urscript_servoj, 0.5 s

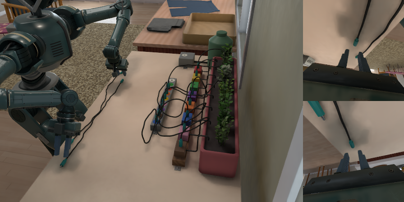R joints 95 85 -114 124 -124 98 -44, 322 -476 55, -3 -54 -84, 100 -6 0, 28. L joints 103 21 -121 118 -89 94 2, 344 175 58, 0 55 -84, -100 2 1, 28. Torso joints 325. Base. Camera 846 -1152 780, -21 81 -54, 97 23 -3
servoj([1.6643, 1.4756, -1.9968, 2.1632, -2.1599, 1.7019, -0.7678]) # right
rq_move(189) # right
servoj([1.7977, 0.3729, -2.1095, 2.0584, -1.5572, 1.6484, 0.0330]) # left
rq_move(190) # left
set_torso([0.325])
set_base([0.000, 0.000, 0.0000])

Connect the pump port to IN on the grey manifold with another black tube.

servoj([1.5674, 1.4391, -2.0458, 2.1261, -2.2442, 1.5871, -0.7259]) # right
servoj([1.7056, 0.3344, -2.1673, 2.0162, -1.6560, 1.5961, 0.0624]) # left
set_base([0.000, 0.000, -0.0002])
